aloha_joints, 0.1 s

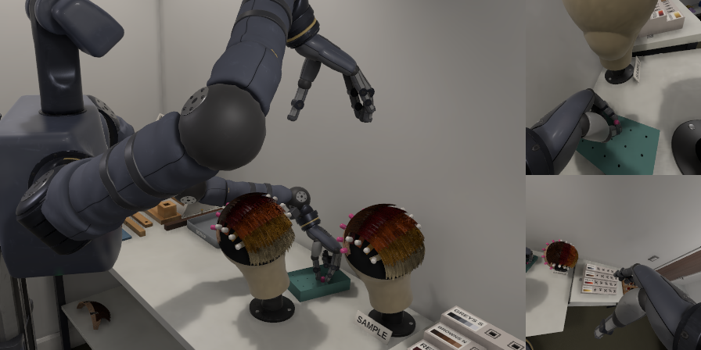R joints 130 40 -84 100 94 -97 60, 487 -148 618, 0 0 -100, 100 0 0, 96, tips 15 -12 123, 21 106 124, 4 106 125, -13 107 122, -28 104 102. L joints 44 24 -27 43 73 -60 -39, 648 252 51, -16 -25 -96, -85 52 0, 1, tips 15 -35 125, 16 -59 126, 7 -44 74, -10 -40 66, -21 -39 60. Torso joints 755. Base. Camera 189 -1001 849, 20 91 -36, 98 -21 3
[0.762, 0.422, -0.476, 0.753, 1.271, -1.052, -0.686, 0.01, 0.015, -0.035, 0.125, 0.016, -0.059, 0.126, 0.007, -0.044, 0.074, -0.010, -0.040, 0.066, -0.021, -0.039, 0.060, 2.273, 0.693, -1.469, 1.740, 1.638, -1.700, 1.056, 1.00, 0.015, -0.012, 0.123, 0.021, 0.106, 0.124, 0.004, 0.106, 0.125, -0.013, 0.107, 0.122, -0.028, 0.104, 0.102, 0.755, 0.000, 0.000, 0.000]

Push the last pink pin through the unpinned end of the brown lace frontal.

[0.762, 0.422, -0.476, 0.753, 1.271, -1.052, -0.685, 0.00, 0.016, -0.049, 0.120, 0.018, -0.045, 0.121, 0.007, -0.044, 0.071, -0.010, -0.040, 0.063, -0.020, -0.039, 0.057, 2.273, 0.692, -1.469, 1.740, 1.638, -1.700, 1.056, 1.00, 0.015, -0.012, 0.123, 0.021, 0.106, 0.124, 0.004, 0.106, 0.125, -0.013, 0.107, 0.122, -0.028, 0.104, 0.102, 0.755, 0.000, 0.000, 0.000]
